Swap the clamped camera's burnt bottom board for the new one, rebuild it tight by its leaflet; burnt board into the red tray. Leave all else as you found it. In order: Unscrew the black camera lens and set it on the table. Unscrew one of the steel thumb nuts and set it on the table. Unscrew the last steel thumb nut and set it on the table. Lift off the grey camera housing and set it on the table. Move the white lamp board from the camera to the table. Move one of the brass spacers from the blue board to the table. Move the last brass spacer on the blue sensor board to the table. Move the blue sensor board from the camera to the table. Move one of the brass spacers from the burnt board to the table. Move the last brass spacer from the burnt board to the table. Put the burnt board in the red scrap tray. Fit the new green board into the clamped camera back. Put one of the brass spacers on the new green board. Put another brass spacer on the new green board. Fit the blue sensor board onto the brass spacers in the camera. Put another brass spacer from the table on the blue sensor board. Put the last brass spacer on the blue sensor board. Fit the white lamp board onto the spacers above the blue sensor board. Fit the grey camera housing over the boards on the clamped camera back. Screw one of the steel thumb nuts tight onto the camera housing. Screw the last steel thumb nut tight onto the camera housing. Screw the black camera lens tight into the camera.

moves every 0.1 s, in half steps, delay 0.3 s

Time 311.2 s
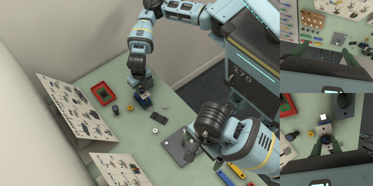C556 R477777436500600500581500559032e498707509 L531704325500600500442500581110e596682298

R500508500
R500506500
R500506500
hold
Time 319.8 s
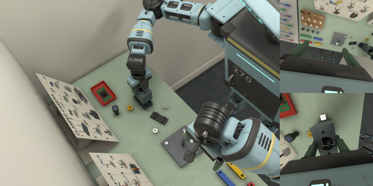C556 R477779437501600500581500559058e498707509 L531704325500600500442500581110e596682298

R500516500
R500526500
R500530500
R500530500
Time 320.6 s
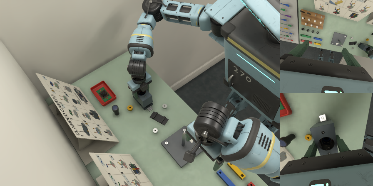C556 R477788437501600500581499559058e498710507 L531704325500600500442500581110e596682298

hold
hold
R502502501500500500514
hold
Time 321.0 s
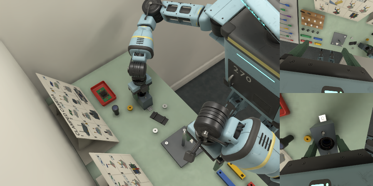C556 R477790437500600500581500559058e497711507 L532704325500600500442500581110e596682298

R500500500
hold
hold
hold
hold
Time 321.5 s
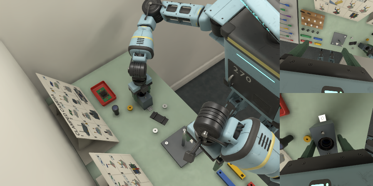C556 R477790437500600500581500559072e498711507 L531704325500600500442500581110e596682298

hold
R500488500
R500472500
R500450500
R501436496500500500464
R507442481500494500500e494478494
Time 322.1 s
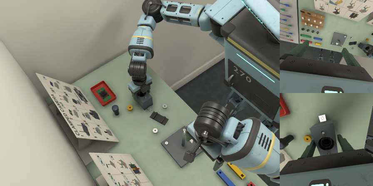C556 R477787437500600500581500559072e498710508 L531704325500600500442500581110e596682298

R514456460500488500500
R525478430500482500500
R533498408501478498500
R533514399501478498500
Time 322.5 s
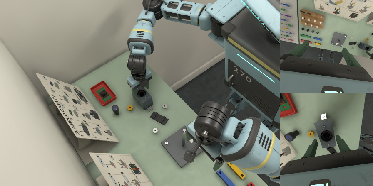C556 R479775432500600500578500563039e496706506 L532704326500600500442500581110e596682298

R533526401500478500500
R531538405500476500500e479520408
R532546409498476499500
R529556419497478501500
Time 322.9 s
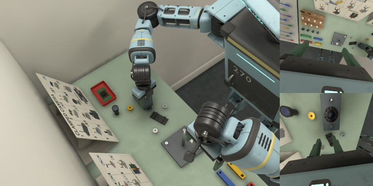C556 R486777411500600500566499575036e489710487 L531704325500600500442500581110e596682298

R523566436499480502500
R513556462500484500500
R505540485498490499500
R499520496
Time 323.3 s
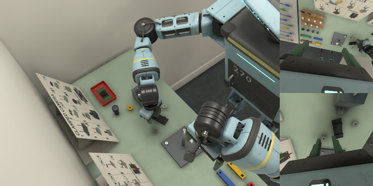C556 R492789394500600500552500585036e488717469 L531704325500600500442500581110e596682298

R500506500
hold
hold
hold
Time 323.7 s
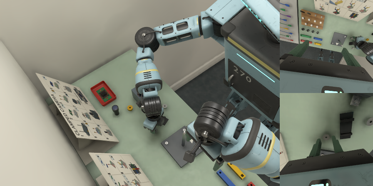C556 R493795391501600500548500587036e489720466 L531704326500600500442500581110e596682298

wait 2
R500514500
R500528500
R501532498
R501530498
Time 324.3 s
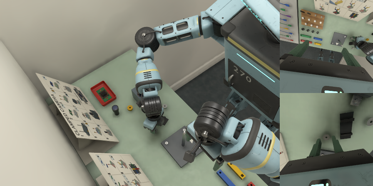C556 R493797392500600500549500587036e489720466 L532704325500600500442500581110e596682298

R500518500502500501500
hold
hold
R500500500500500500476
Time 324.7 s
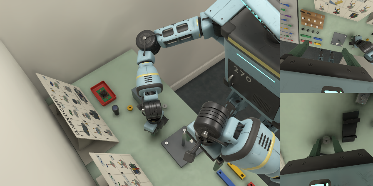C556 R493802391500600500549500587036e490723465 L531704325500600500442500581110e596682298

hold
hold
hold
hold
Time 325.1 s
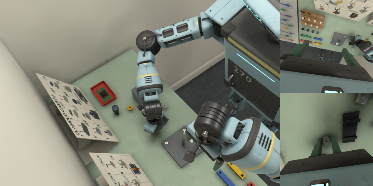C556 R493801391500600500549500587024e490723465 L531704325500600500442500581110e596682298

hold
R500486500
R499470502500494500500e494478506
R496446511500466500500
R496428524500436500500
R490424541500420500500
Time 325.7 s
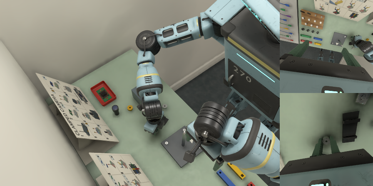C556 R493799391500600500548500588024e489721465 L531704325500600500442500581110e596682298

R486430559500412500500
R481440572500410500500
R478450579500410500500e510460580
R478462586503410499500
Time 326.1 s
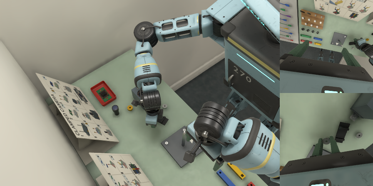C556 R490783400500600500492500600024e487711476 L531704325500600500442500581110e596682298

R478474588502412501500
R478492581500418500500
R480508569500428500500
R488520547502446501500
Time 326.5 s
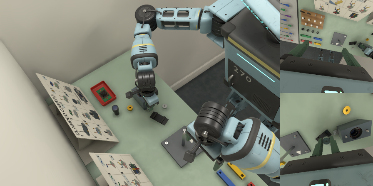C556 R486774416500600500437500577024e491705494 L531704325500600500442500581110e596682298

R495522521502466501500
R498514506500484500500
hold
hold
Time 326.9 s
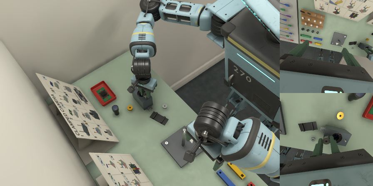C556 R483776429500600500408500540024e495705503 L531704326500600500442500581110e596682298

R500500500
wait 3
R501504498
R501508498
R500510500
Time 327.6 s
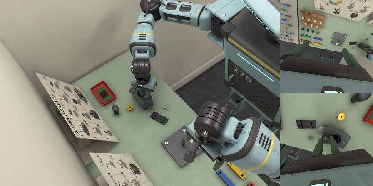C556 R483778429500600500407500536024e495705504 L531704325500600500442500581110e596682298

R498508499
R500508500
R500508500
hold
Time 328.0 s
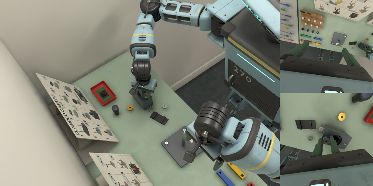C556 R482779429500600500407500536024e495706503 L531704325500600500442500581110e596682298

R500502500
hold
hold
R500504500
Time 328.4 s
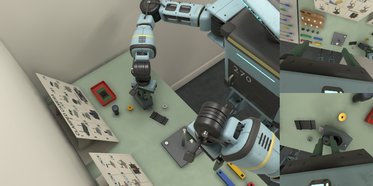C556 R483781429500600500407500536024e495706503 L531704325500600500442500581110e596682298

R500508500
hold
hold
R500502500500524500500
R500500500500554500500e499496497
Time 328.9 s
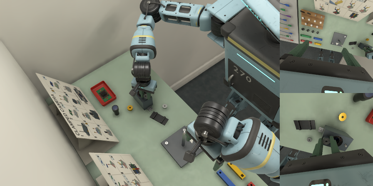C556 R483782429500600500407500536024e495707503 L532704325500600500442500581110e596682298

R500500500500580500500
R498500499500598500500
R498500499500606500500
R498500499500608500500e500500500
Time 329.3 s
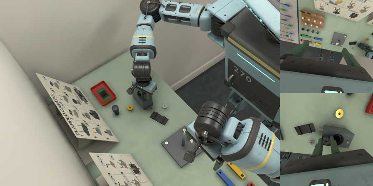C556 R483782429500600500426500567024e495706503 L531704325500600500442500581110e596682298

R500500500500608500500
R500500500500608500500
R500500500498606499500
R500500500498608499500e500500500
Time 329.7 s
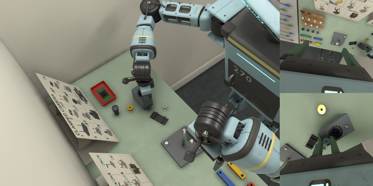C556 R483782429500600500499500600024e495707503 L532704325500600500442500581110e596682298

R500500500498608499500
R500500500498608499500
R500500500498608499500
R500500500498608499500
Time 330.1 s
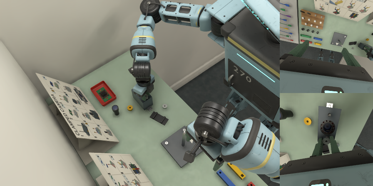C556 R483782429500600500572500569024e495708503 L531704325500600500442500581110e596682298

R500500500500608500500e500500500
R500500500500608500500
R500500500500608500500
R500500500500608500500
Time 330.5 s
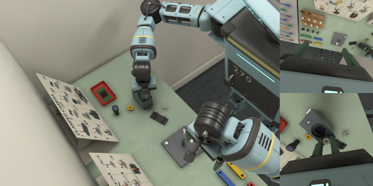C556 R483782429500600500600500494024e495709503 L531704325500600500442500581110e596682298

R500500500500606500500e499500497
R500500500500606500500
R500500500500608500500
R500500500498608499500
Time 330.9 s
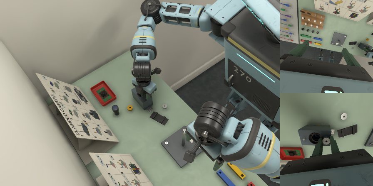C556 R483782429500600500564500423024e495710503 L531704325500600500442500581110e596682298

R500500500498610499500e500500500
R500500500498608499500
R500500500498608499500
R500500500498608499500
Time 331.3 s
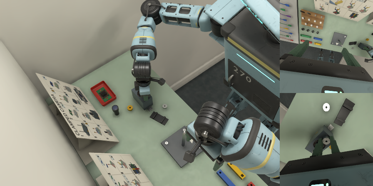C556 R483782429500600500487500401024e496710503 L531704325500600500442500581110e596682298

R500500500498608499500
R500500500498604499500e501498498
R500500500498578499500
R500500500500548500500
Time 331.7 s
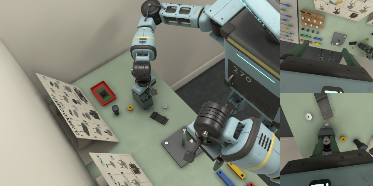C556 R483782429500600500413500451024e496712504 L531704325500600500442500581110e596682298

R500500500500522500500
R500500500500506500500
hold
hold
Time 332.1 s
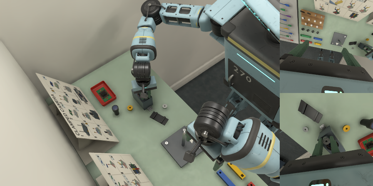C556 R483782429501600500402500480024e496712504 L531704325500600500442500581110e596682298

R500500500500500500512
hold
hold
hold
R500500500500486500500
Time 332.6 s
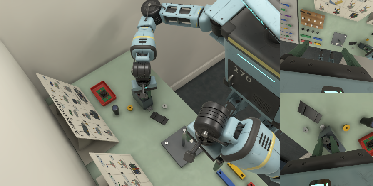C556 R483782429500600500402500481033e496712504 L531704325500600500442500581110e596682298

R500500500500462500500
R500500500500436500500
R500500500500410500500
R500500500500398500500
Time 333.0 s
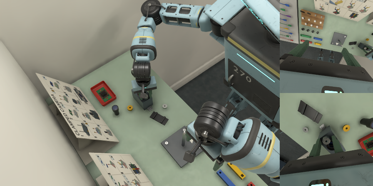C556 R483782429501600500404500473036e496712504 L531704325500600500442500581110e596682298

R500500500500394500500e497492497
R500500500500392500500
R500500500499392502500
R500500500499392502500
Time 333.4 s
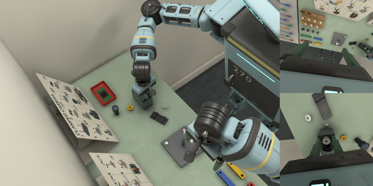C556 R483782429501600500443500418036e496711504 L531704325500600500442500581110e596682298

R500500500500392500500e499492497
R500500500500392500500
R500500500502392501500
R500502500502392501500
